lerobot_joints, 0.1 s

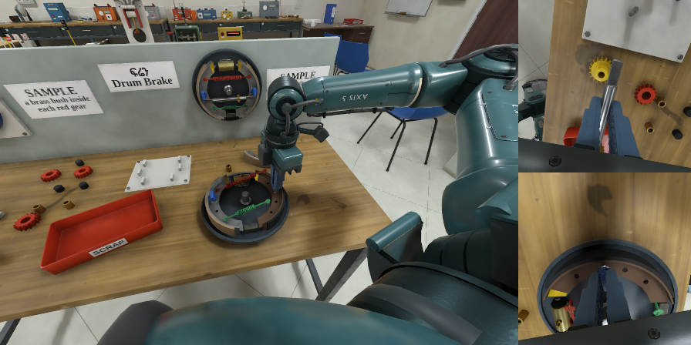R joints 111 60 -110 122 -82 82 -23, 380 -240 89, 1 1 -100, -99 13 0, 7. L joints 103 51 -97 68 96 -97 -91, 544 392 154, 0 0 -100, 96 -30 0, 10. Torso joints 303. Base. Head -29 43. Camera 102 -40 436, 65 -35 -68, -48 -88 0
{"right_j1.pos": 110.9, "right_j2.pos": 60.3, "right_j3.pos": -110.4, "right_j4.pos": 122.2, "right_j5.pos": -82.4, "right_j6.pos": 82.3, "right_j7.pos": -23.1, "right_grip.pos": 6, "left_j1.pos": 103.4, "left_j2.pos": 51.4, "left_j3.pos": -96.5, "left_j4.pos": 68.2, "left_j5.pos": 96.4, "left_j6.pos": -97.0, "left_j7.pos": -90.5, "left_grip.pos": 9, "t1.pos": 302.6, "forward.pos": 0.0, "left.pos": 0.0, "turn_left.pos": 0.0, "pan.pos": -28.5, "tilt.pos": 42.7}

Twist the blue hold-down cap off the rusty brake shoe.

{"right_j1.pos": 111.0, "right_j2.pos": 60.0, "right_j3.pos": -110.4, "right_j4.pos": 122.1, "right_j5.pos": -82.7, "right_j6.pos": 82.6, "right_j7.pos": -22.9, "right_grip.pos": 0, "left_j1.pos": 103.4, "left_j2.pos": 51.3, "left_j3.pos": -96.5, "left_j4.pos": 68.1, "left_j5.pos": 96.4, "left_j6.pos": -97.1, "left_j7.pos": -90.5, "left_grip.pos": 0, "t1.pos": 302.5, "forward.pos": 0.0, "left.pos": 0.0, "turn_left.pos": 0.0, "pan.pos": -28.4, "tilt.pos": 42.7}
